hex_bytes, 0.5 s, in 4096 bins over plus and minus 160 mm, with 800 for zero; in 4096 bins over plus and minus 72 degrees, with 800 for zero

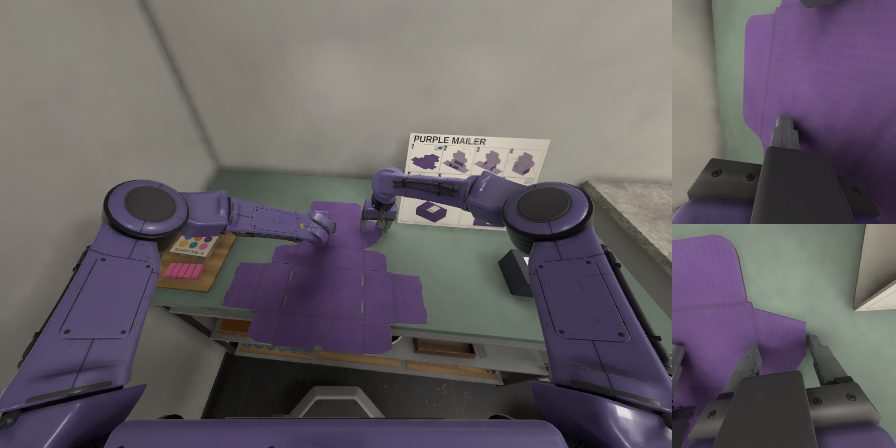R 130 585 499, -6 99 8, 100 6 1, 70. L -40 591 518, 6 71 70, -6 70 -71, 0. Base. Head 0 49. Camera 1457, 0 75 66, 100 0 0

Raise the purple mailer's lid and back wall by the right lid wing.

8097D88518027C3801419800800800800800800FFF800800800800800
